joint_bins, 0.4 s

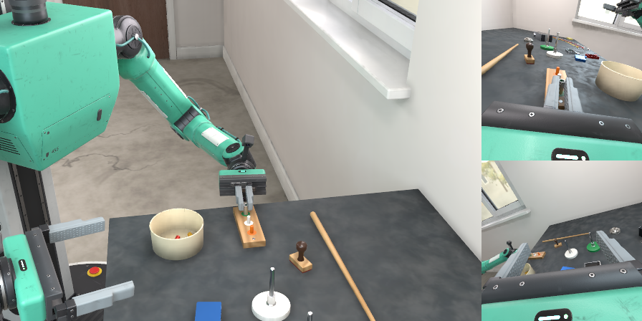R joints 14 47 23 103 -66 72 -34, 565 -433 262, 57 82 -7, 79 -58 -21, 110. L joints 9 37 -32 115 103 -22 115, 529 69 36, 49 -87 1, -87 -49 1, 9. Torso joints 513. Camera 972 -882 725, -38 79 -48, 90 43 0

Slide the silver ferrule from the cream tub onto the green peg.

128 128 128 128 128 128 128 255 127 127 129 128 129 127 127 61 128
